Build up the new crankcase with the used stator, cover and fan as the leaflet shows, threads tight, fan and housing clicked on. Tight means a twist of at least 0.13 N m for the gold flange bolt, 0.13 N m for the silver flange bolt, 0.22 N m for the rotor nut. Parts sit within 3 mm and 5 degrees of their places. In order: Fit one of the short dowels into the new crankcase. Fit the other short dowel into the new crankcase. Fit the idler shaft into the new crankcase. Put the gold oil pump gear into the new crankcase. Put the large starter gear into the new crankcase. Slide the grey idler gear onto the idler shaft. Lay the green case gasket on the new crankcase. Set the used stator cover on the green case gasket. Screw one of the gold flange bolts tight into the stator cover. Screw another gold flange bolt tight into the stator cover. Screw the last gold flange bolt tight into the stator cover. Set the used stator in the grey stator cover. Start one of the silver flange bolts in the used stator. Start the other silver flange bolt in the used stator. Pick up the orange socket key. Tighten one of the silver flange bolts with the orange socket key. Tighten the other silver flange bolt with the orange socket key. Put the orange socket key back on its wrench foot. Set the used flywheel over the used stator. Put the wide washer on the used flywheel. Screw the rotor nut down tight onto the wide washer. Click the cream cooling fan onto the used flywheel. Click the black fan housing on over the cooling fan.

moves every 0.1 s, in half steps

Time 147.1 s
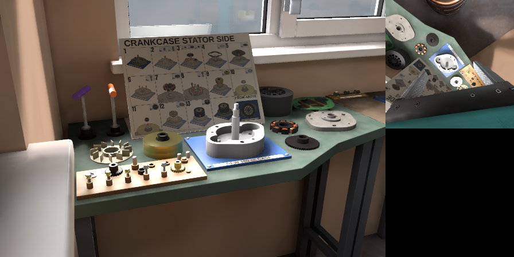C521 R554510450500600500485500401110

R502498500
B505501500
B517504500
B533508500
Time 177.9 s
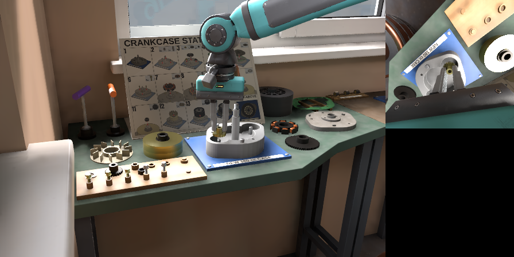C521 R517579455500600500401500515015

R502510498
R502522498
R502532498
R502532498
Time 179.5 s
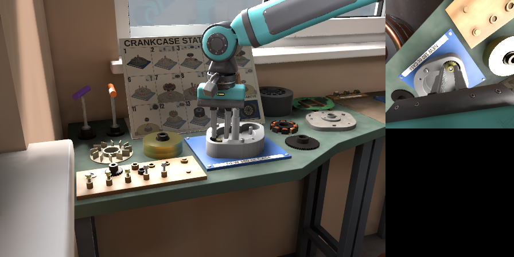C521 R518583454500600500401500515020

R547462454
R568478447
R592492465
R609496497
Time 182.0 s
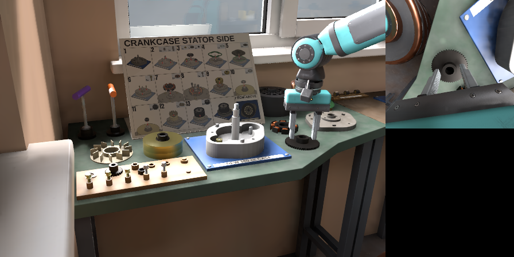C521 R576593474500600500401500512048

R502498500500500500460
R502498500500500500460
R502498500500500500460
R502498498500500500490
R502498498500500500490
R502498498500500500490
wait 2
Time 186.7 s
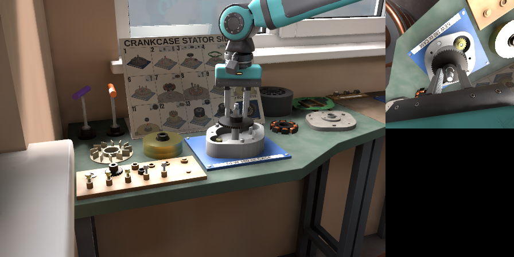C521 R528576465500600499400500506033

R502566498
R502556498
R502542498
R502522500
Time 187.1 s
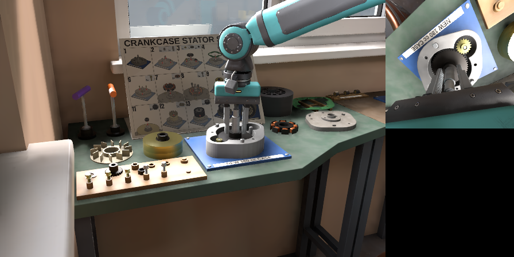C521 R528586465500600499400500506033

hold
hold
R502500498500500500511
hold
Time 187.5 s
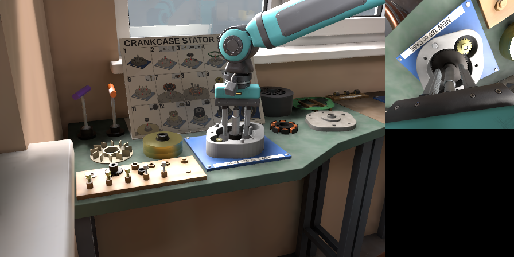C521 R528587465500600499400500506044

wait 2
R502496500
R502474500
R502448498
R502432488
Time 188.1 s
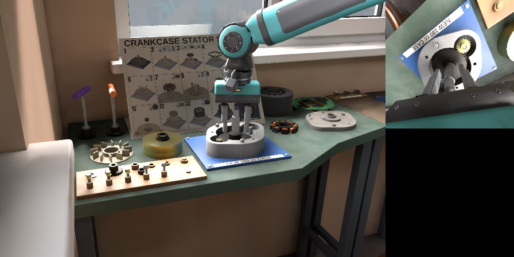C521 R528583465500600499400500506044

R503434469
R503450433
R506466398500500500488
R503482376
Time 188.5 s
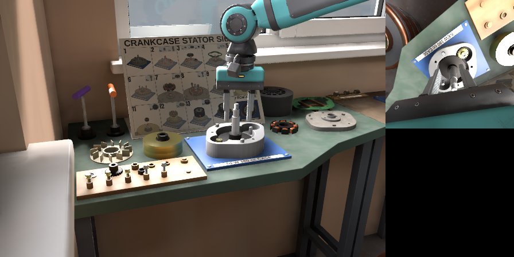C521 R528574456500600499400500506037

R496490373
R472496389500498500500
R448498413
R417500450
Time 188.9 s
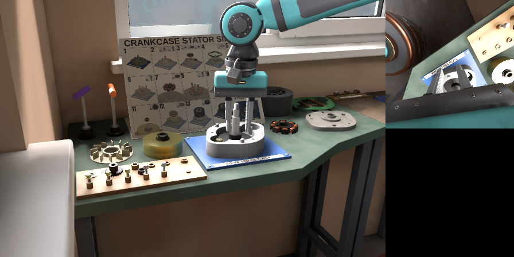C521 R525573436500600500400500506032

R392500483
R374500510
R364500524
R360502522
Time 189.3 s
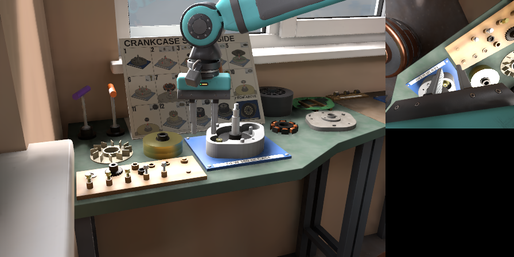C521 R503573435500600500400500505032

R358508512
R358512496
R359518482
R365522467
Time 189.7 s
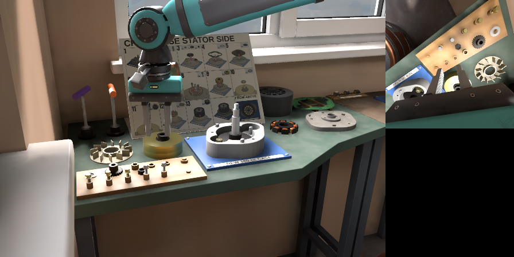C521 R477575436500600500400500505032

R372528460
R397534462
R425538472
R459526484
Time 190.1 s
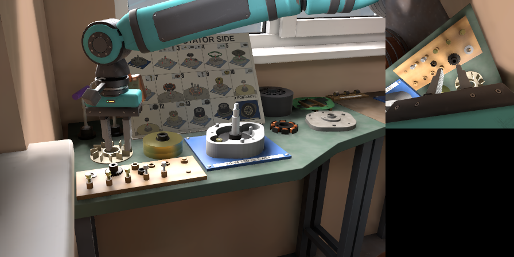C521 R457581429501600500400501506032

hold
hold
R502498500
hold
